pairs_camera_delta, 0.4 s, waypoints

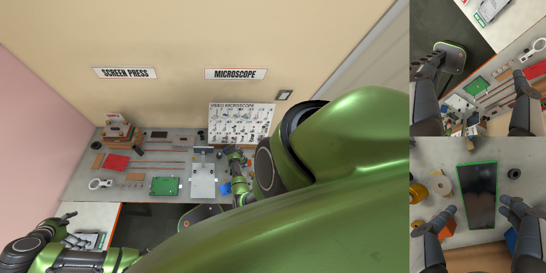R 239 218 1017, 0 53 85, -98 -17 10, 77, tips 0 -48 145, 12 47 147, -12 47 147. L -527 388 571, 0 52 85, -66 -64 40, 126, tips 0 75 145, 12 -74 147, -12 -74 147. Base. Camera 1021, 0 -52 -85

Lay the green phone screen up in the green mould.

R: position x=-4 y=+2 z=+10 rotation rx=+0.0 ry=+0.5 rz=-0.2 grip=+1 thumb thumb_x=+0 thumb_y=+0 thumb_z=+0 index index_x=+0 index_y=+0 index_z=+0 middle middle_x=+0 middle_y=+1 middle_z=+0 | L: position x=+0 y=+0 z=+0 | base forward=+0 left=+0 turn_left=+0.0
